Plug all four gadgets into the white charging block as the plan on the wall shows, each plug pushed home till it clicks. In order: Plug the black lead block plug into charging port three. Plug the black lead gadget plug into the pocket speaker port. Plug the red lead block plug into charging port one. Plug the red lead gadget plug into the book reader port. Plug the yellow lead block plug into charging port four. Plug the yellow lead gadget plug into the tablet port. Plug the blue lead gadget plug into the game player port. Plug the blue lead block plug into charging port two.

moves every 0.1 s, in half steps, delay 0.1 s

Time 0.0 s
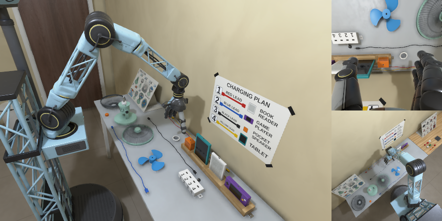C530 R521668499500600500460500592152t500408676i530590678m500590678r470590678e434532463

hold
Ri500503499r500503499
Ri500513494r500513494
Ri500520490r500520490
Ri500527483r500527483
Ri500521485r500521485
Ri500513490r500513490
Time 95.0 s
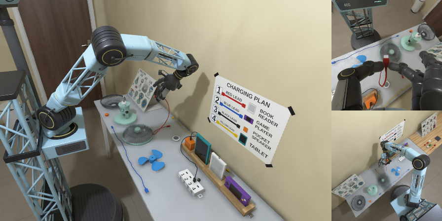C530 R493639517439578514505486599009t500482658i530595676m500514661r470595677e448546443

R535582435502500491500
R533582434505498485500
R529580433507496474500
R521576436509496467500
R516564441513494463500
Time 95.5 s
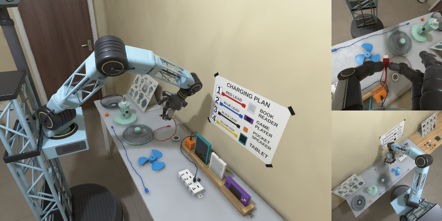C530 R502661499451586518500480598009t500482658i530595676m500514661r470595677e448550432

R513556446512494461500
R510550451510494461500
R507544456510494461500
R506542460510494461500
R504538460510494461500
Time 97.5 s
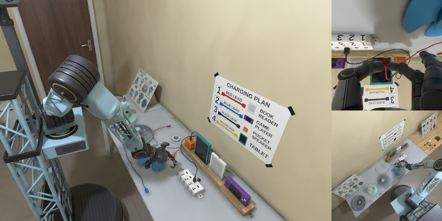C530 R517707458566562542449496586009t500482658i530595676m500514661r470595677e434562393

R586530490
R569524471
R544518458
R526514460
R515512474t500516489i500499501m500474482
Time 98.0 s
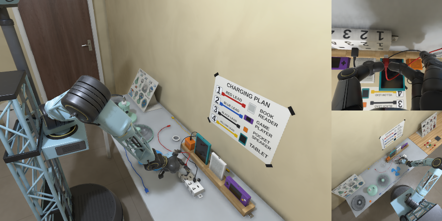C530 R533714451568560542449497586009t500482658i530595676m500514661r470595677e439573388

R508504488t500513491i500497502m500479486r500498500
Rt500510493i500495502m500484490r500497501
R500500500t500508494i500497501m500486492r500497501
Ri500500499r500499500
Ri500503499r500501499
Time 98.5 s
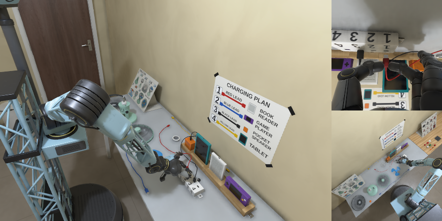C530 R534714450568560542449497586009t500481658i530591678m500513662r470591678e439574387

hold
hold
Rt500509495i500501500r500502500
hold
hold
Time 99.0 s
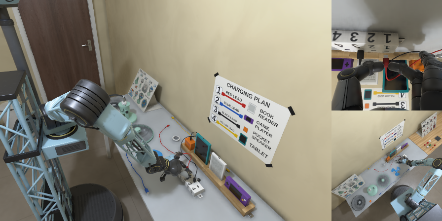C530 R534714450568560542449497586009t500481658i530594677m500513662r470594677e439574387

hold
hold
R498506500504500499500
R498510500508500498500
R500510498m500485491e493526475
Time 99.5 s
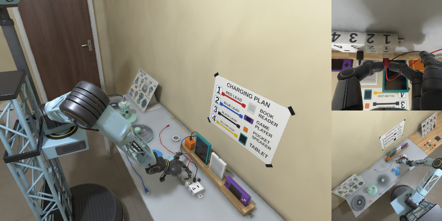C530 R534716450569558544449495586009t500481658i530594677m500513662r470594677e438577384

R500506500m500486492e498514488
R500506500
R500506500
R500506500
R500504500
